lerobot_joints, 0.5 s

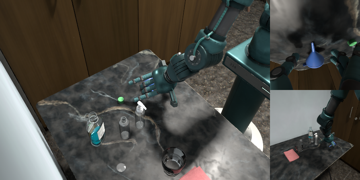R joints -2 41 120 31 13 8, 518 -148 46, 7 -50 -86, 96 -21 20, 80, tips 0 -50 144, 35 99 133, 12 48 146, -12 49 147, -35 102 129. Camera 960 374 862, -35 -53 -77, -82 57 -2
{"j1.pos": -2.1, "j2.pos": 40.9, "j3.pos": 120.2, "j4.pos": 30.8, "j5.pos": 13.2, "j6.pos": 8.3, "grip.pos": 64, "thumb_x.pos": 0.0, "thumb_y.pos": -50.1, "thumb_z.pos": 144.5, "index_x.pos": 34.5, "index_y.pos": 98.5, "index_z.pos": 132.8, "middle_x.pos": 11.5, "middle_y.pos": 47.9, "middle_z.pos": 146.4, "ring_x.pos": -11.5, "ring_y.pos": 48.5, "ring_z.pos": 146.7, "little_x.pos": -34.5, "little_y.pos": 102.4, "little_z.pos": 129.2}

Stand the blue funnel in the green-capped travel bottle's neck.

{"j1.pos": 2.7, "j2.pos": 32.4, "j3.pos": 121.1, "j4.pos": 23.3, "j5.pos": 18.6, "j6.pos": 6.7, "grip.pos": 64, "thumb_x.pos": 0.0, "thumb_y.pos": -50.0, "thumb_z.pos": 144.6, "index_x.pos": 34.5, "index_y.pos": 103.1, "index_z.pos": 128.6, "middle_x.pos": 11.5, "middle_y.pos": 47.5, "middle_z.pos": 146.4, "ring_x.pos": -11.5, "ring_y.pos": 48.6, "ring_z.pos": 146.7, "little_x.pos": -34.5, "little_y.pos": 103.0, "little_z.pos": 129.5}
